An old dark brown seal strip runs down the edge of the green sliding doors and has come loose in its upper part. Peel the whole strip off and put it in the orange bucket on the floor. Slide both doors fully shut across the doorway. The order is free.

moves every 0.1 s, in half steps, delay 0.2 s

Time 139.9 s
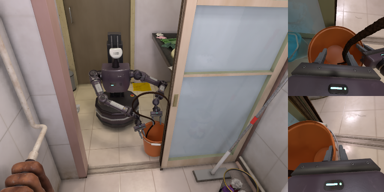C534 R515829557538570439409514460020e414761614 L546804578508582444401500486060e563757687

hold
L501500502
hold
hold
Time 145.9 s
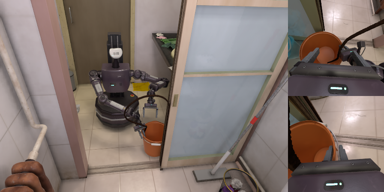C534 R515829557538570439409514460020e414761614 L526779580497578437401488490110e567744682

L482472502498502504500e502490496
L491486501e501496494
hold
hold
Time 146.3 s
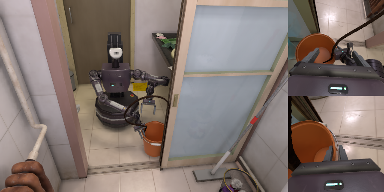C534 R515829557538570439410514460020e414761614 L522773581493577436402484492110e567741681

hold
hold
hold
hold
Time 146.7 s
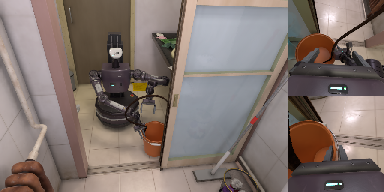C534 R515829557538570439410514460020e414761614 L522773581493577436402484492110e567741681

hold
hold
hold
hold
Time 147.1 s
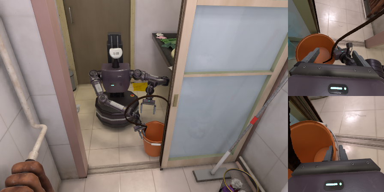C534 R515829557538570439410514460020e414761614 L522773581493577436402484492110e567741681

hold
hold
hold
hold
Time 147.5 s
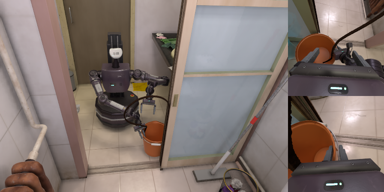C534 R515829557538570439410514460020e414761614 L522773581493577436402484492110e567741681

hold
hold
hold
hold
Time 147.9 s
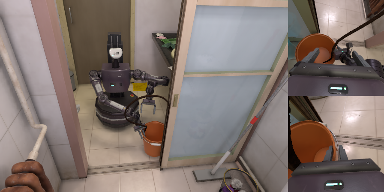C534 R515829557538570439410514460020e414761614 L522773581493577436402484492110e567741681

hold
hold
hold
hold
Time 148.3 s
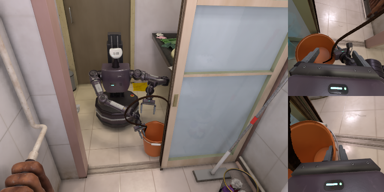C534 R515829557538570439410514460020e414761614 L522773581493577436402484492110e567741681

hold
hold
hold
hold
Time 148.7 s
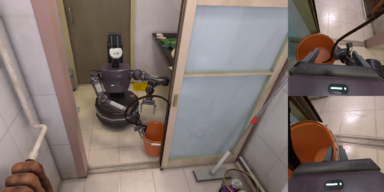C534 R515829557538570439410514460020e414761614 L522773581493577436402484492110e567741681

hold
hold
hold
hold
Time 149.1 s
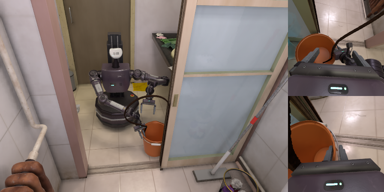C534 R515829557538570439410514460020e414761614 L522773581493577436402484492110e567741681

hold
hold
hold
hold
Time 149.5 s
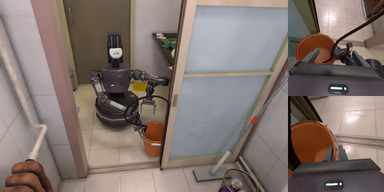C534 R515829557538570439410514460020e414761614 L522773581493577436402484492110e567741681

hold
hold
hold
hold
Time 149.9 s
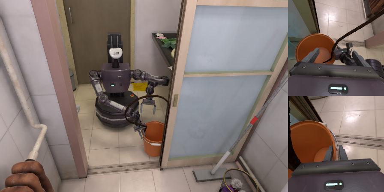C534 R515829557538570439410514460020e414761614 L522773581493577436402484492110e567741681

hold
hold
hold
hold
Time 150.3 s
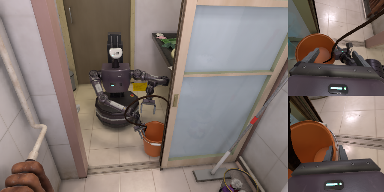C534 R515829557538570439410514460020e414761614 L522773581493577436402484492110e567741681

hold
L494486499497498502497
L489472498493494504488
L479452495489490505500e502492489
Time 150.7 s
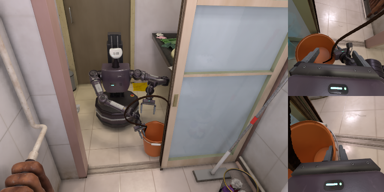C534 R515829557538570439410514460020e414761614 L522772580493576435402484492110e567741681

L473432492483486507477e500482483
L468414488478484507500e498478472
L463406484477482508484e495472457
L462410473477480508500e491470441
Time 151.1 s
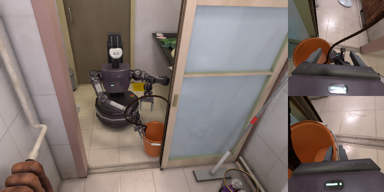C534 R515829557537570439409514460020e414761614 L516758579496567426404477484087e567738677

L462414458477482508495e485466431
L464422443478484507500e477460426
L464428433480484509496e472454430
L465430427481484508500e467448433
